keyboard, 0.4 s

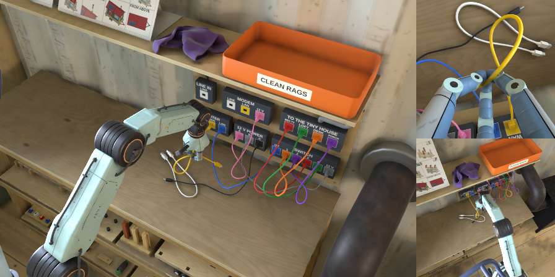R -49 1152 1088, -4 99 17, -34 -17 93, 0, tips 0 -6 148, 6 4 150, -5 3 149. Base. Camera 1298, 0 70 72, 100 0 0

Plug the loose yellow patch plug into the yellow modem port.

> a79 r3 w5 q41 z7
